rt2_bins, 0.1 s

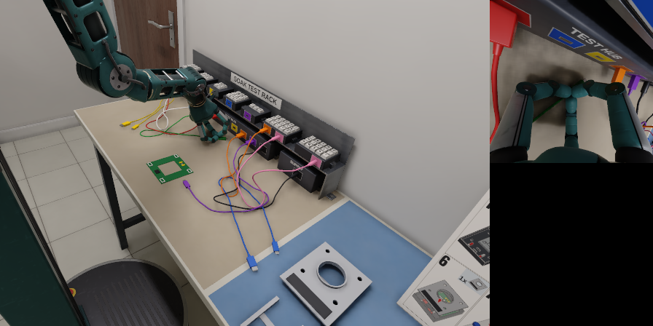R 496 82 4, 39 -31 -87, -20 -95 25, 3, tips 0 -9 137, 7 4 137, -11 6 137. Base. Camera -30 -603 554, 56 57 -60, 76 -64 9

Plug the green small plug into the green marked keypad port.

0 128 128 128 128 128 128 255 128 130 126 125 126 126 131 127 126 128 128 128
